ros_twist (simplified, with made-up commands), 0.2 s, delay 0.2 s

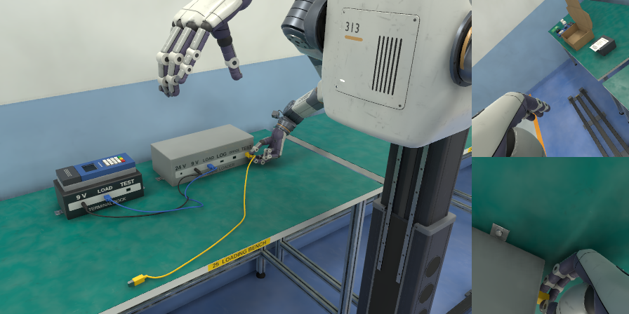R -73 -618 43, 98 -13 -15, -14 14 -98, 4, tips 13 37 124, 24 57 126, 6 55 126, -10 43 56, -22 42 51. L 449 -42 526, 0 0 -100, -100 0 0, 96, tips 15 12 123, 21 -106 124, 4 -106 125, -13 -107 122, -28 -104 102. Base. Camera 741 472 677, -51 -75 -43, -82 57 -1

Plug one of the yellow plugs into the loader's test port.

right_twist: {linear: {x: 0.002, y: 0.030, z: -0.009}, angular: {x: 0.00, y: 0.00, z: 0.00}}
right_gripper: {position: 0.000}
right_thumb: {thumb_x: 0.000, thumb_y: 0.000, thumb_z: 0.000}
right_index: {index_x: 0.000, index_y: 0.000, index_z: 0.000}
right_middle: {middle_x: 0.000, middle_y: 0.000, middle_z: 0.000}
right_ring: {ring_x: 0.000, ring_y: 0.000, ring_z: 0.000}
right_little: {little_x: 0.000, little_y: 0.000, little_z: 0.000}
left_twist: {linear: {x: 0.000, y: 0.000, z: 0.000}, angular: {x: 0.00, y: 0.00, z: 0.00}}
left_gripper: {position: 0.096}
left_thumb: {thumb_x: 0.000, thumb_y: 0.000, thumb_z: 0.000}
left_index: {index_x: 0.000, index_y: 0.000, index_z: 0.000}
left_middle: {middle_x: 0.000, middle_y: 0.000, middle_z: 0.000}
left_ring: {ring_x: 0.000, ring_y: 0.000, ring_z: 0.000}
left_little: {little_x: 0.000, little_y: 0.000, little_z: 0.000}
cmd_vel: {linear: {x: 0.000, y: 0.000}, angular: {z: 0.00}}
